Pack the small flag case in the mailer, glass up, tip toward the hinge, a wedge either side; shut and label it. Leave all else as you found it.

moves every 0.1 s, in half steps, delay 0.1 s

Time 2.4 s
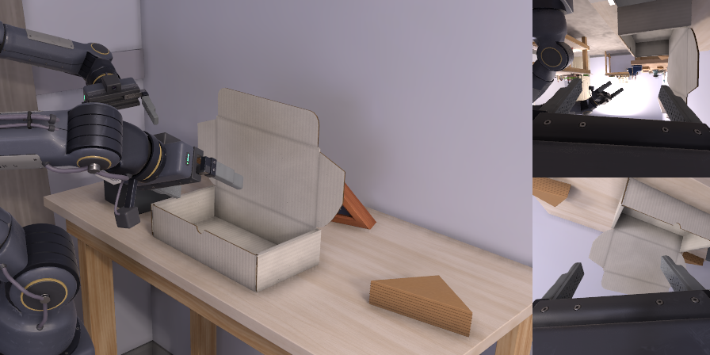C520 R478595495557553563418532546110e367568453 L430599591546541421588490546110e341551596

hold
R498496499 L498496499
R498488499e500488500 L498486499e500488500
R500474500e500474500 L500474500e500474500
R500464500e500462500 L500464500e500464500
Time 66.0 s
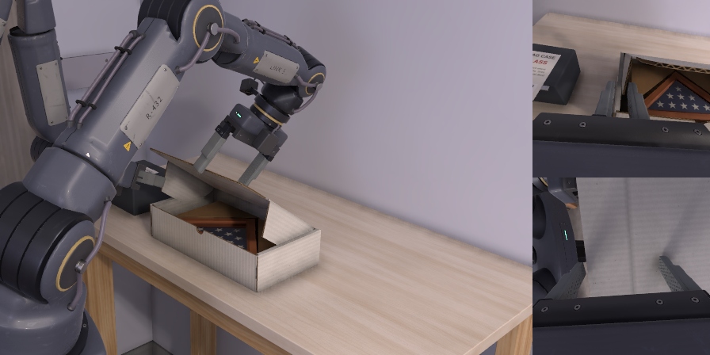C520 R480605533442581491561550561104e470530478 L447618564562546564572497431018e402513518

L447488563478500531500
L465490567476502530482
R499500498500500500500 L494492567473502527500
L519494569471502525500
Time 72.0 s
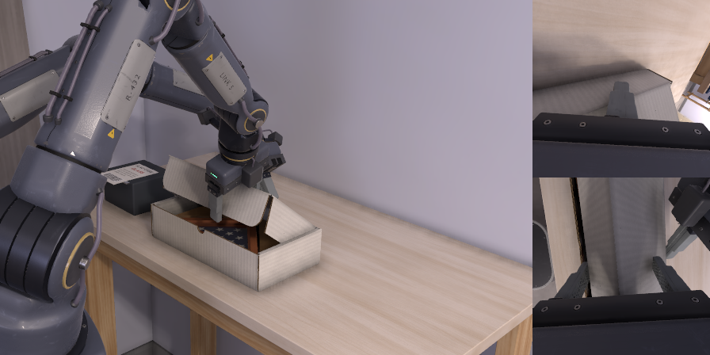C520 R487620540495590544568471567087e462515462 L507633561538579452560439448000e423557550

R489530488488500513500 L460474563515500500500
R486530485479500521500 L440464574519500500500
R488528486479500521506 L429462583523500501500
R494516494 L430462579523500501500
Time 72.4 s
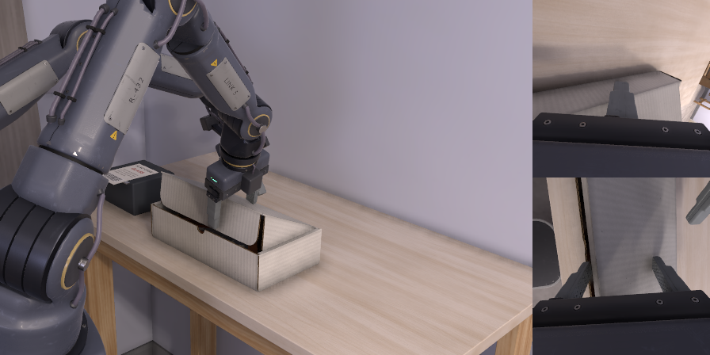C520 R485624539489592537569480569086e464517465 L497627575538584461559446441000e417552553

L441468563517500499500
L458478541513500500500
L478488523
R499506498497500503500
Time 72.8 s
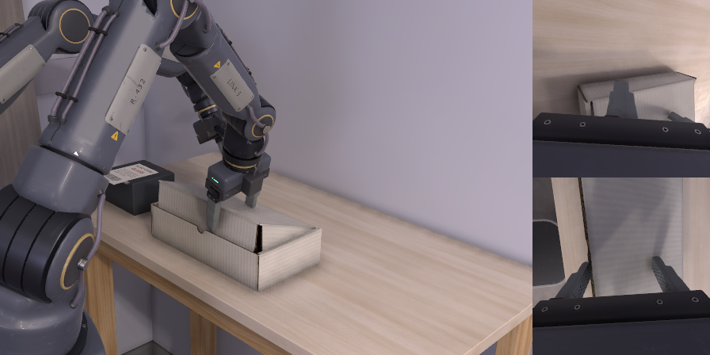C520 R485625538487593536570483570086e464518466 L486621588538588472559453435000e409543554

hold
hold
R499498498500500500500
hold
hold
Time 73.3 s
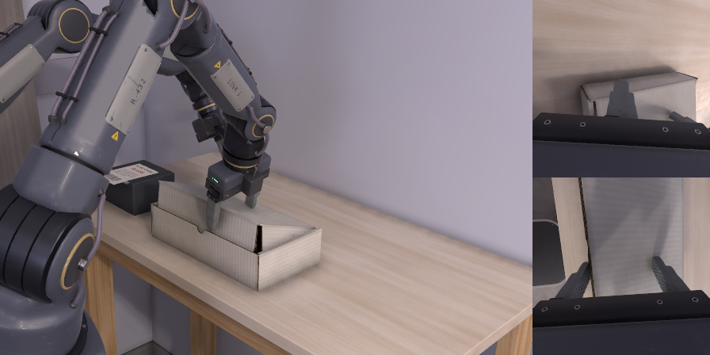C520 R485625538487593535570483570086e464518466 L485621588538588472560453435000e409543554

hold
R500500500
hold
R500502500
R498504499498500501500 L499498498
R499506498
R499508498 L499498498
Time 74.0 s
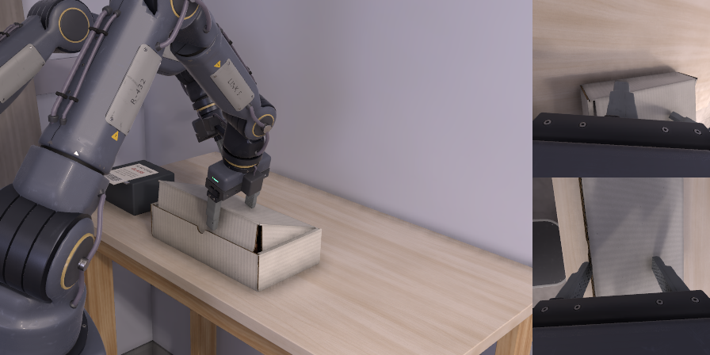C520 R485625538487593535570484570085e464518466 L485621588538588472559453435000e409543554

R499508498497500503500
hold
hold
hold
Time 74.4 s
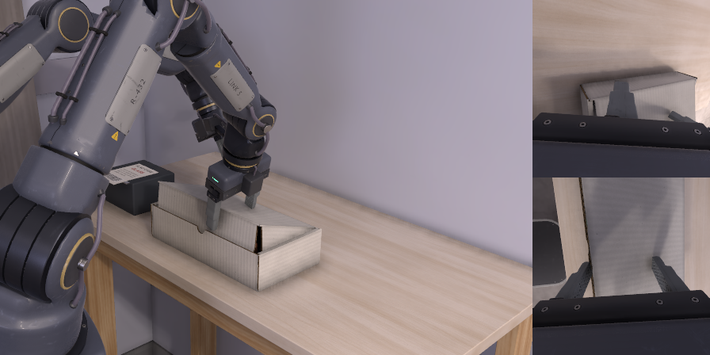C520 R485625538486593535570484570085e464518467 L485621588538588472559453435000e409543554

hold
hold
L501500496
hold
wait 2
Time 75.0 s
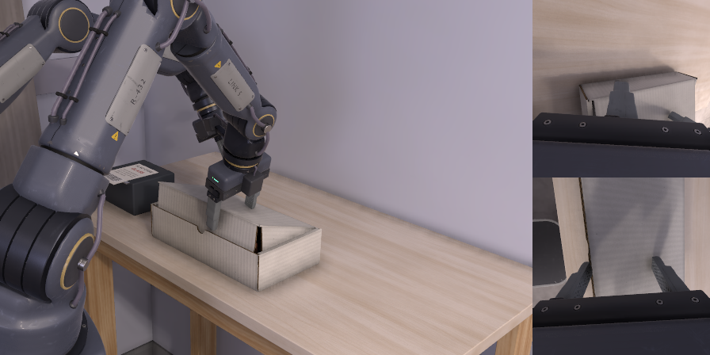C520 R485625538486593535570484570085e464518467 L486621588538588472560453435000e409543554

R499506498498500501512 L492496498501498498524
L483494495497496495500
R497506497497500503500 L453488490493492488500
R495506494 L423484485487484479500
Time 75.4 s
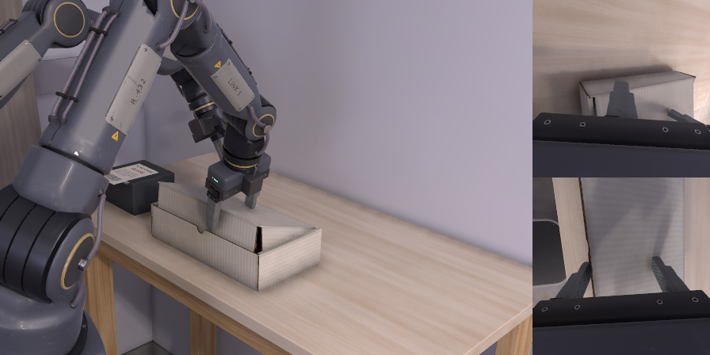C520 R485625538486593535570484570085e464518467 L483621587541587472559451436000e407541554

R494504494497500503500 L405480481485480474500
R492502493497500503500 L396478478484480472500
R492504493494500506500 L396478476484480472500
R492506491491500510500 L400480478485480474500
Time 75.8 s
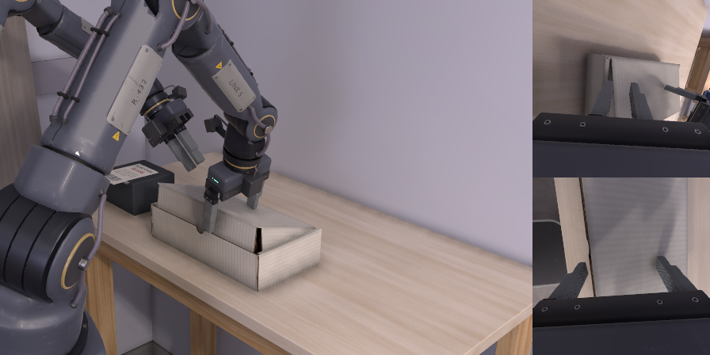C520 R485626538485593533570487570098e465518467 L463616583561573471556433451024e384528556

R494510492489500509500 L417484483487484479500
R494510494491500510500 L441488488490490484500
L471492491494494492500
L491496495
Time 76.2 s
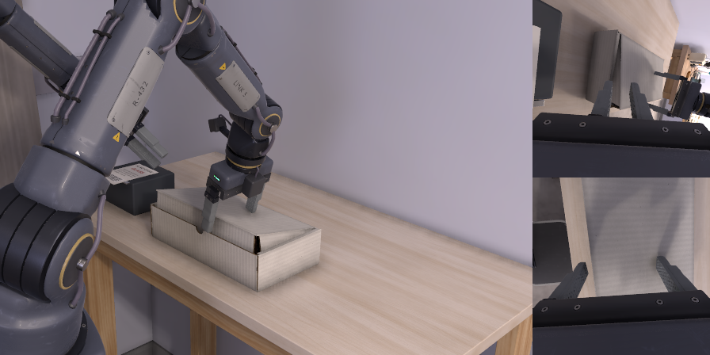C520 R484626537480594528571494570097e465520469 L447613581574561473551422463024e366523555

hold
hold
R495506494494498505500 L481504494497496495500
R495508494491498508500 L459508491493492488500
R495510496488500511500 L433512488491486481500
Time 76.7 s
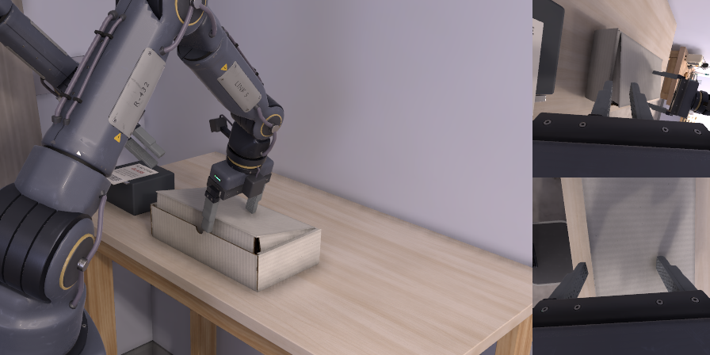C520 R484627537479594528571495570097e466521469 L445614580576560473550421465024e363523555

R497510497488500513500 L415516484489482476500e448510507
R497510497487500515500 L408518486487480473500
R497510497488500513500 L411520489488480471500
R499504496491500508500 L419522498488480471500
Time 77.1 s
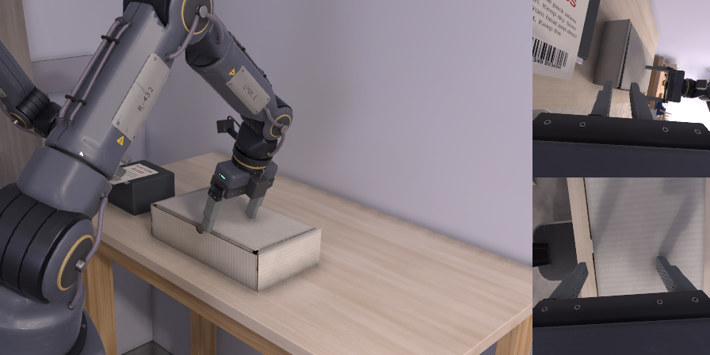C520 R484628537471594520571507570097e468524473 L428617578588543480539411478024e352525556

R502496494494500505500 L428522509490480472500
R507480492 L442522524490480472500
R514462490 L455524536490478472500
R513460491 L466526548489478474500
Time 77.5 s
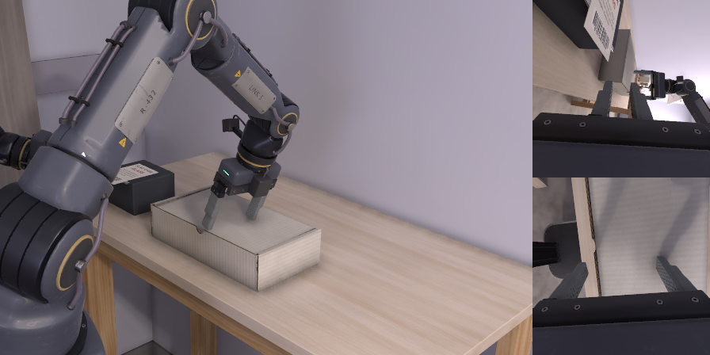C520 R485627537468593516571512570097e468525474 L412622580597522492521403490024e342535563

R509472492 L473526552491478474500
R504484493 L480522544492482479500
L486514531494486486500
R501498496 L493506515498492493500
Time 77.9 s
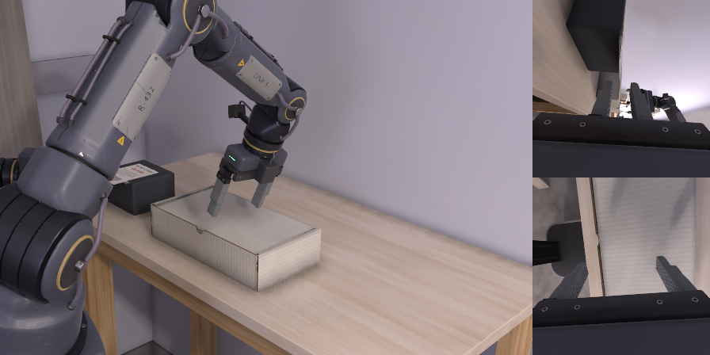C520 R487620536468593516571512570097e468523471 L406628591600503506503400499024e335550570

hold
hold
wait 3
R501500496 L503498497
hold
